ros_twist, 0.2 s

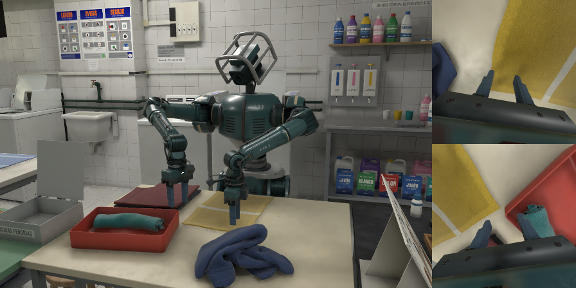R 565 -138 911, 4 1 -100, 93 -36 4, 56. L 542 64 858, 0 0 -100, -100 -1 0, 42. Base. Camera 1731 385 1397, -93 -30 -22, -30 95 -2

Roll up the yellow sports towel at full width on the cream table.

right_twist: {linear: {x: -0.043, y: 0.097, z: -0.092}, angular: {x: -0.03, y: 0.05, z: 0.67}}
right_gripper: {position: 0.049}
left_twist: {linear: {x: 0.000, y: 0.000, z: 0.000}, angular: {x: 0.00, y: 0.00, z: 0.00}}
left_gripper: {position: 0.042}
cmd_vel: {linear: {x: 0.000, y: 0.000}, angular: {z: 0.00}}
